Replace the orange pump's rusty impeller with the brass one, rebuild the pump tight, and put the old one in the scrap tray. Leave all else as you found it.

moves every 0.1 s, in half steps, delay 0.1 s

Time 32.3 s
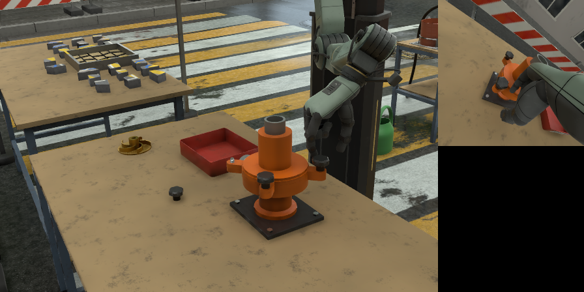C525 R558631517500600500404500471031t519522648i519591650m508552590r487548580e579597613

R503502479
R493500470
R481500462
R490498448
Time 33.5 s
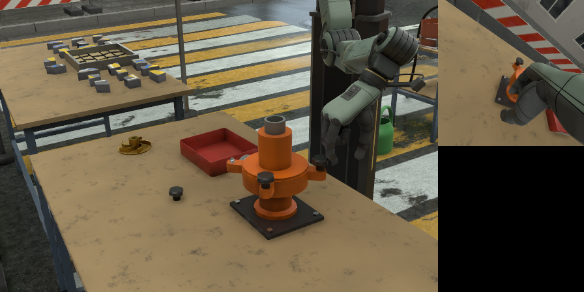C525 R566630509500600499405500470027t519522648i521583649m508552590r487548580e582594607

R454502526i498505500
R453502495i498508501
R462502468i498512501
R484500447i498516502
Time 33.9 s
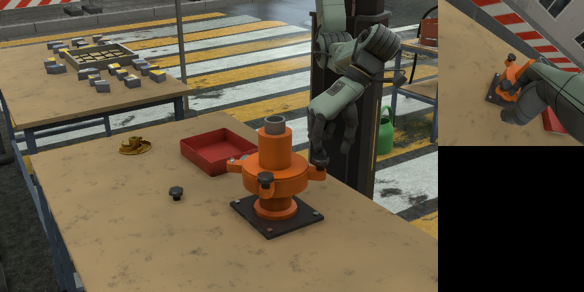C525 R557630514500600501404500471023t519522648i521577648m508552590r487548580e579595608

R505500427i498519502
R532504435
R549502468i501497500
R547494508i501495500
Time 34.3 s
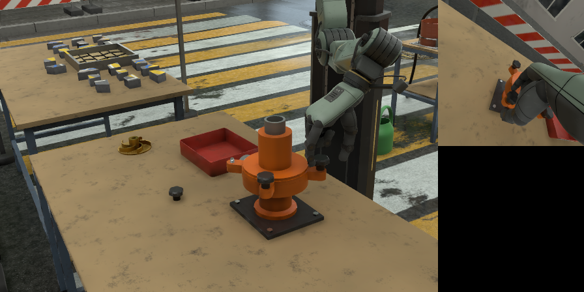C525 R559631502500600501404500471035t519522648i518599650m508552590r487548580e581590600

R532494538i501494500
R509500554i499493500
R486502560i496493500
R463502549
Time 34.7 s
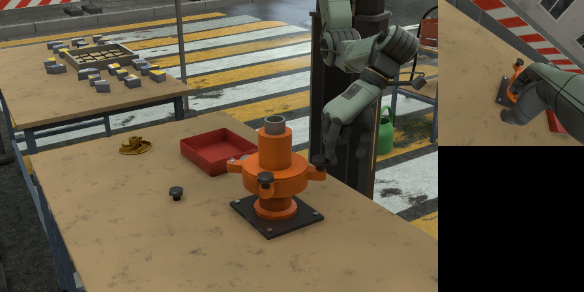C525 R566630509500600499405500469028t519522648i521586650m508552590r487548580e582594607

R448502528i497506501
R450502498i498510501
R462502468i498512501
R484502446i498512500
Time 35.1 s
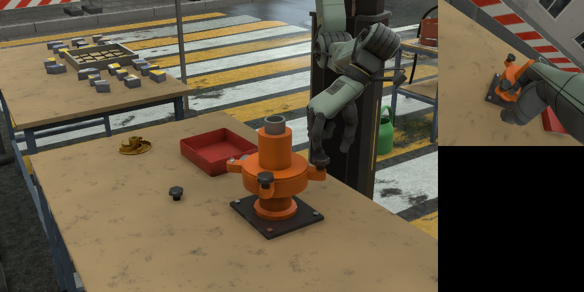C525 R557630514500600500404500471028t519522648i519586650m508552590r487548580e578595608

R509500436
R532500453
R547498476i501494500
R546496507i501491500
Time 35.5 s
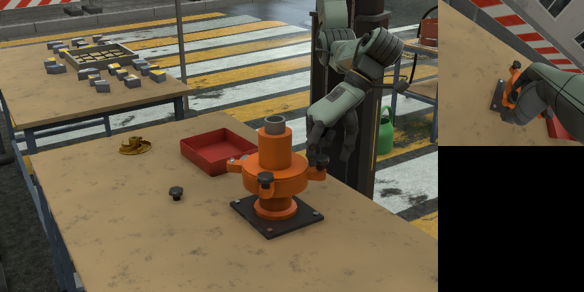C525 R559630503500600500404500471036t519522648i518601650m508552590r487548580e581590600

R533498532i501488500
R510500552i499488499
R487500563i498493499
R465500552i497500499
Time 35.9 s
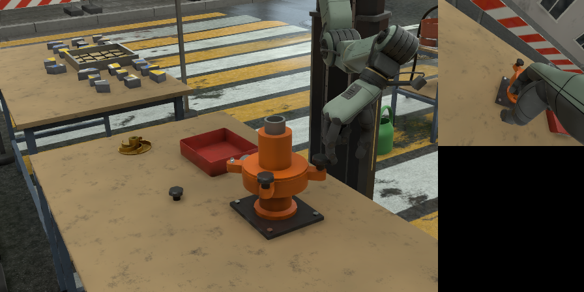C525 R566629509500600499405500469028t519522648i521584649m508552590r487548580e582594607

R452502530i498504500
R462506519i498506501
R480508519i498508501
R494506517i499504501
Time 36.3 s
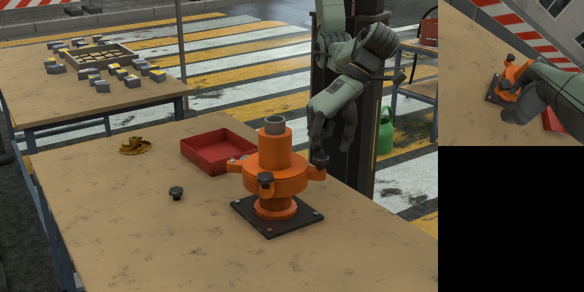C525 R558630516500600500404500470029t519522648i519588650m508552590r487548580e579597613

Ri500502500
R499498502
hold
hold
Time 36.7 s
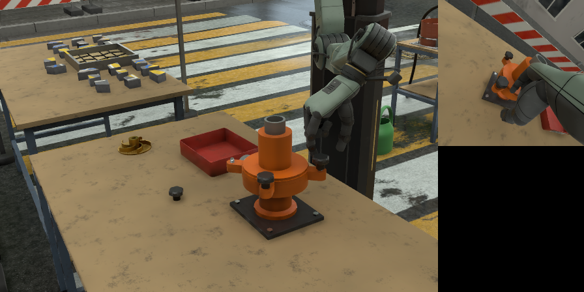C525 R558630518500600500404500471031t519522648i519591650m508552590r487548580e579597613

hold
R504496491
R506494478
R493496470
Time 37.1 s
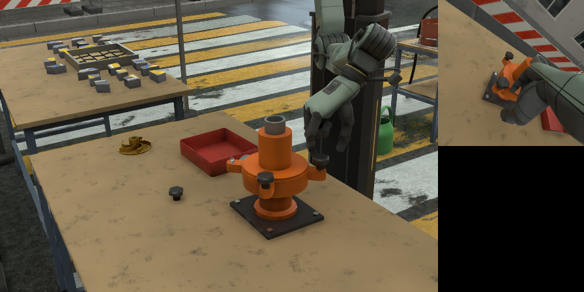C525 R558630516500600500404500471031t519522648i519591650m508552590r487548580e579596611

R479500465
R488498452
R505500445i501498500
R526500451i502494500
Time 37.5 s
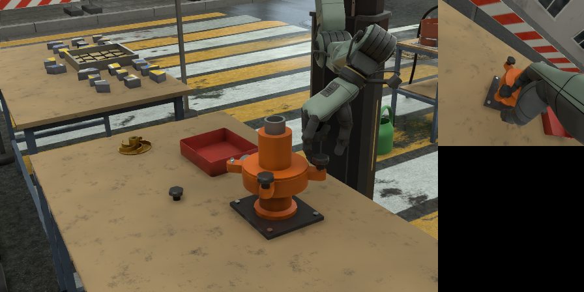C525 R555629508500600500404500471034t519522648i518597650m508552590r487548580e579592603

R542500469i502491500
R545500495i502489500
R542500514i501489499
R532500511i500491499
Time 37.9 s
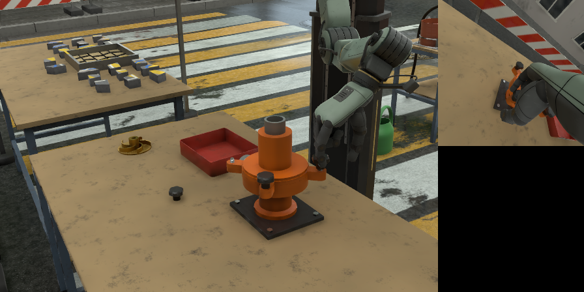C525 R563629503500600500404500470031t519522648i521591650m508552590r487548580e582590600

R518500495i499497499
R492498476i499503500
R468500469i499505500
R452500485i499504501
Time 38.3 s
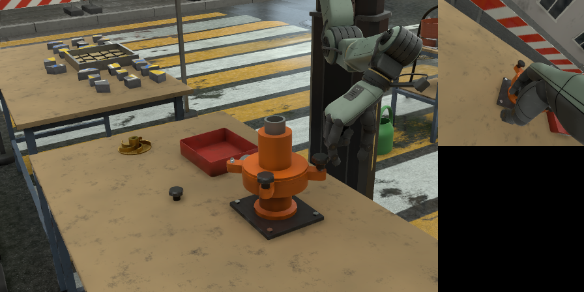C525 R565629501500600500404500470029t519522648i520587649m508552590r487548580e582588597

R447500508
R451500532
R460500541500504500500
R478502527500518500500
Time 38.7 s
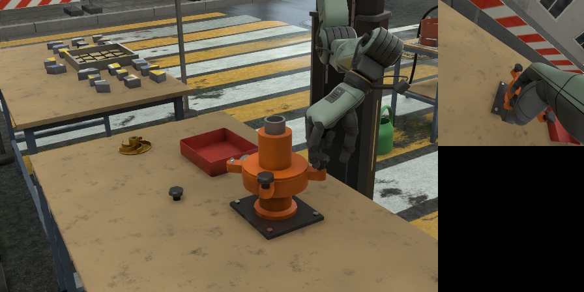C525 R554629504500600500404500471030t519522648i519591650m508552590r487548580e577591601

R494502508499530502500
R500502500501522503500
R501500498502508501500
hold
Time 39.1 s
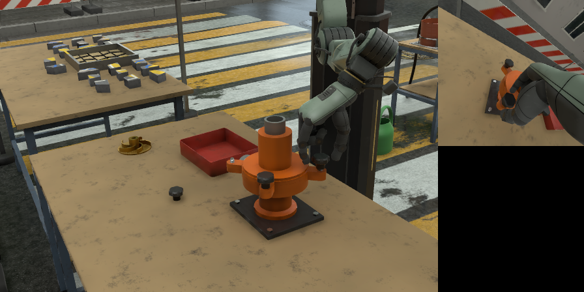C525 R552630506500600500401500486030t519522648i519591650m508552590r487548580e578590599

hold
Rt500502501i500497500
Rt500505501i500493500
Rt501508500i501490500
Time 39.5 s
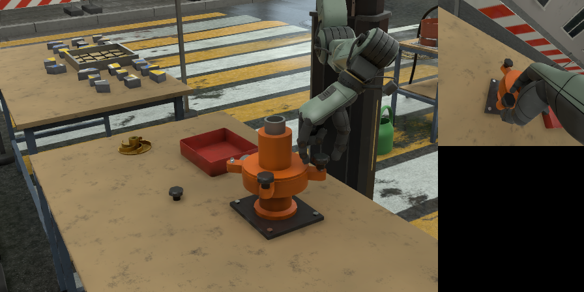C525 R552630506500600500401500486029t519523649i519589650m508552590r487548580e578590599

Rt500506500i500494500
Rt500505500i500499500
Rt500500499i501496499
Rt500507498i501489498m500500498r500500499
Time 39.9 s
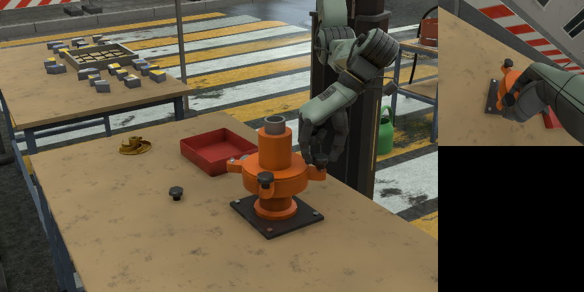C525 R552630506500600500401500486021t520528649i520584650m508552590r487548580e578590599

Rt501514497i503482496m500499496r500500496
R500498500500496500500t501519495i503478494
R502498501500474500500m500500496r500500496
R502498501500452500500m500500496r500500497
R500498500498436499500m500500496r500500497
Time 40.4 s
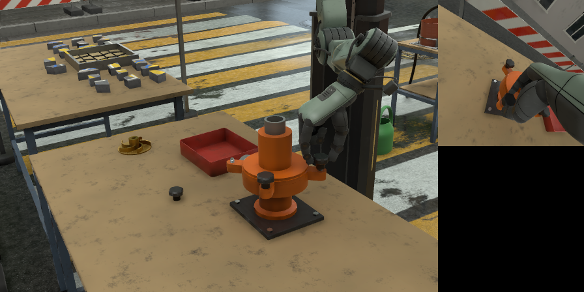C525 R552630506500600501402500478018t520530648i520583650m508552585r487549575e578591601

R500498500498428499500m500500496r500500497
R502498501500426500500m500500496r500501497
R502498501500428500500
R500498500498430499500t502518496m500500497r500501497
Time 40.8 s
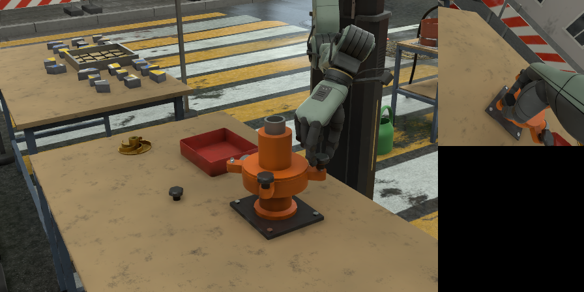C525 R552630506499600501431500428018t519530648i520583650m508552579r487549571e573598614

R500498500498430499500
R502498501498432499500m500501498r500501498
R500498500500434500500
R500498500501434498500m500502499r500502499
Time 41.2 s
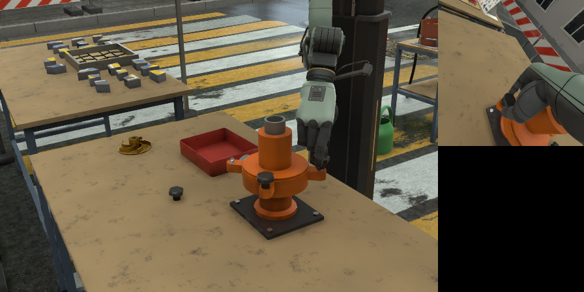C525 R552630506499600500471500404018t519530648i520582650m508552577r487550569e569599617

R502500501501432498500
R502500501498432499500
R502500501500430500500
R500500500501426498500
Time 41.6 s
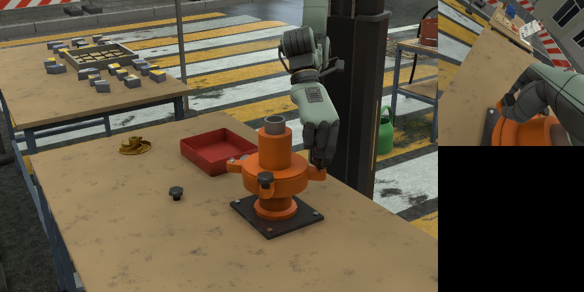C525 R552630506499600500528500404019t520529648i520582650m508554576r487552568e562596612

R500500500501424498500
R500500500500422500500
R500500500500420500500
R500500500501420498500
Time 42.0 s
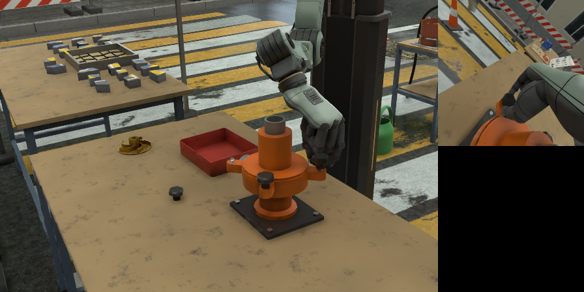C525 R552630506499600500577500436020t520529648i520582650m508554576r487552568e554587599

R500500500501422498500
R500500500500426500500
R500500500500430500500
R500500500502436501500
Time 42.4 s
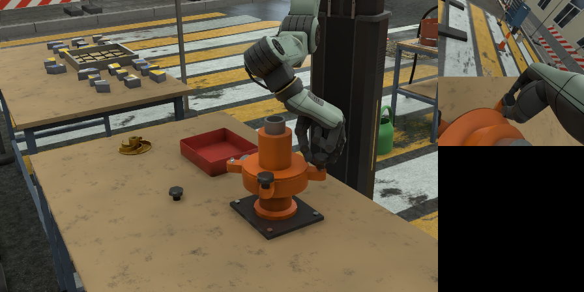C525 R552630506500600500599500489020t520529648i520582650m508554576r487552568e550573583

R500500500502444501500
R500494500500466500500
R502488501
hold
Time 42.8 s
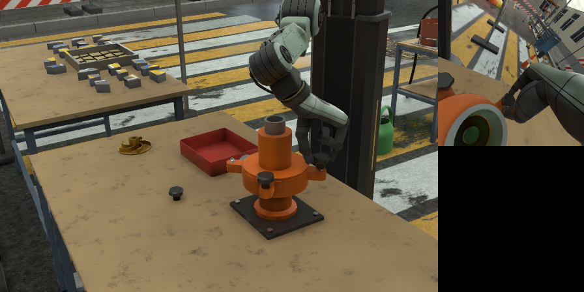C525 R552629506500600500597500522020t521529649i520582650m508554576r487552568e550564576

R500490500
hold
hold
R501498503
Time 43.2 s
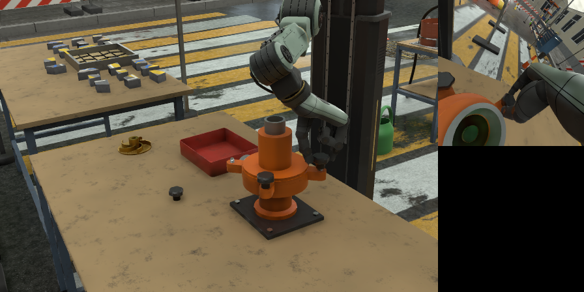C525 R552629506500600500598500522020t521529649i520582650m508554576r487552568e550564575

hold
hold
hold
R500500500
hold
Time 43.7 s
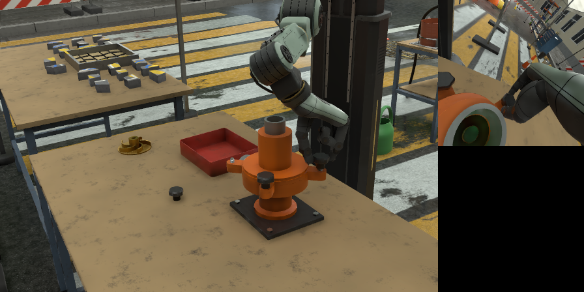C525 R552630506500600500598500522020t520529649i520582650m508554576r487552568e550564575

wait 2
Rt500514497i502486497
Rt500504499i501496499
Rt500499500i500501500
hold
Rt500499500
Ri500501500
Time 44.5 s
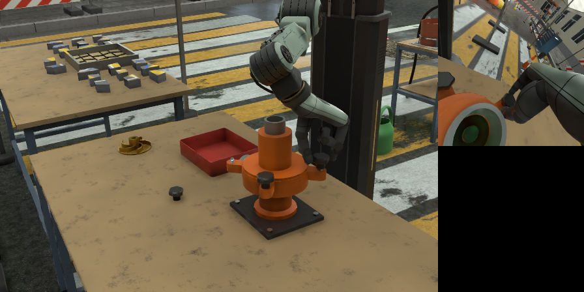C525 R552629506500600500598500522023t520527649i520584650m508554576r487552568e550564575

Rt500497500i500503500
Rt500495500i500506500m500499504r500498504
Rt499495500m500498508r500497507
Rt499498500m500498509r500497508
Rm500500507r500499507
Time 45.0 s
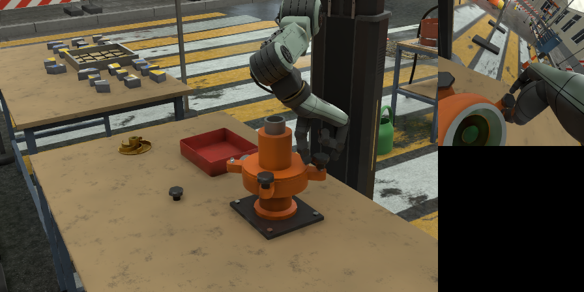C525 R552630506500600500598500522030t520522649i520590650m508552583r487549574e550564575

Rt500501500m500500505r500500505
R500500500500504500500t500501500i500499500m500500504r500500503
R500500500500526500500
R500500500500548500500r500500501
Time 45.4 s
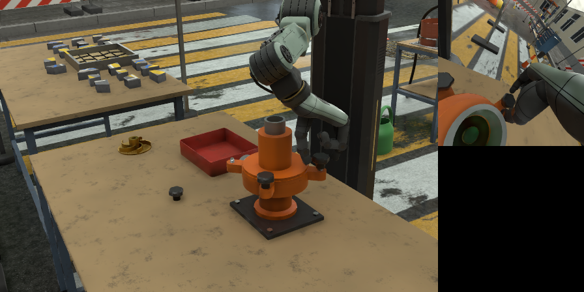C525 R552629506500600500598500518029t520523649i520589650m508552589r487549579e550564576

R499500502500560500500
R499500502500566500500
R499500502498572499500
R502500501498578499500
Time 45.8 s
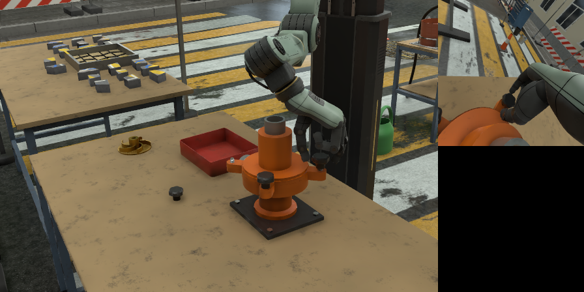C525 R552629506500600500594500465028t520523649i520589650m508552589r487549580e552581592

R502500501500580500500
R500500500500580500500
R500500500498578499500
R502502501497574501500
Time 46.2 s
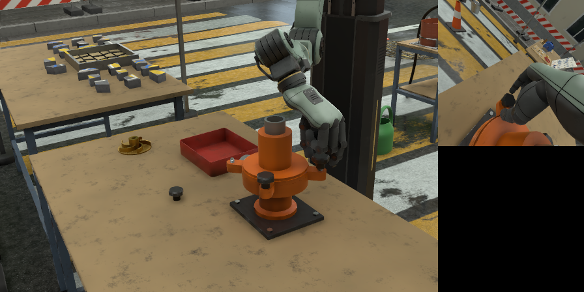C525 R552629506501600500557500418028t520523649i520589650m508552589r487549580e558593606

R502502501499570502500
R500500500500564500500
R500500500500556500500
R500502500499536502500
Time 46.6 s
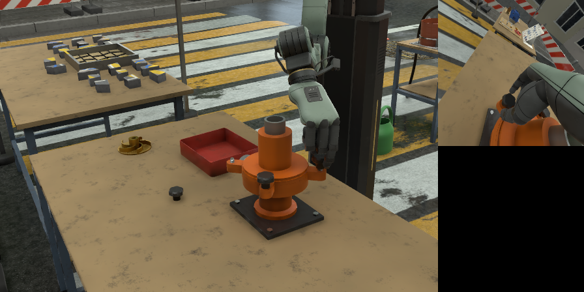C525 R552629506501600500511500401028t520523649i520589650m508552589r487549580e565598615

hold
hold
hold
Rt500503500i500497500
Rt500507500i500493500
